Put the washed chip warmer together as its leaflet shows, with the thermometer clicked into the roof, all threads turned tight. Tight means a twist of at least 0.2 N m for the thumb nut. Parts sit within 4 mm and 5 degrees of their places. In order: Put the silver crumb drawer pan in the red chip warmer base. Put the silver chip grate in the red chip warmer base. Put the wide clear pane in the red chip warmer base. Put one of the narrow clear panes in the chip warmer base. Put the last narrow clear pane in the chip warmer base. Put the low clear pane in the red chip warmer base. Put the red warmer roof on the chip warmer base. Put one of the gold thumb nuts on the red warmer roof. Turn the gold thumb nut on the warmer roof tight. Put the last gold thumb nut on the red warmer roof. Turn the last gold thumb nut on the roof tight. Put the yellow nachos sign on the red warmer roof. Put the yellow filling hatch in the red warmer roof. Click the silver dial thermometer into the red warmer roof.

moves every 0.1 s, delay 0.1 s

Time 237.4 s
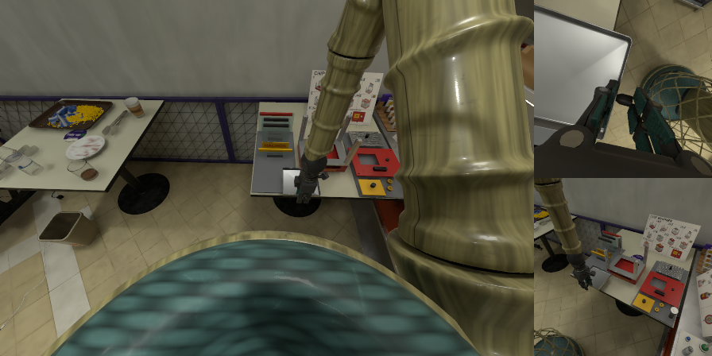C554 R542670352500600500495500400028e543493342

R555497498
R551498500501501500500
R545500502501502500500
R532501504501503499500
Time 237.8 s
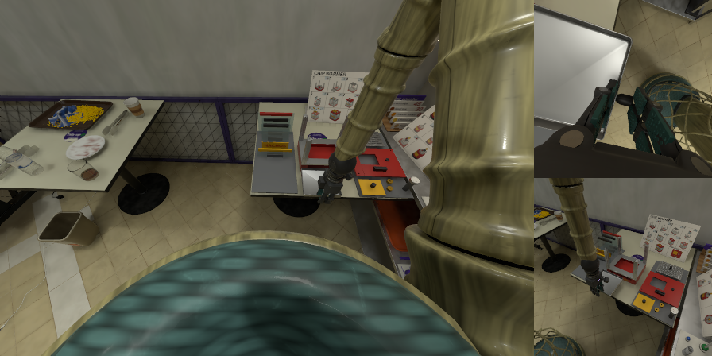C554 R564670351499600500494500400028e564492341

R519502506
R508502507500501499500
R502503507
R500502504
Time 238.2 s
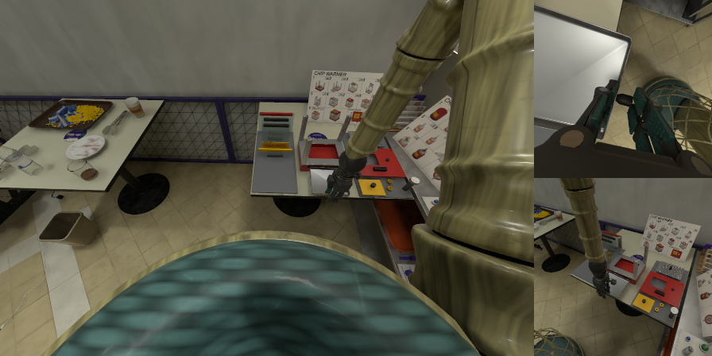C554 R570672354500600499492499400028e569494342

R499500502502500500500
hold
hold
hold
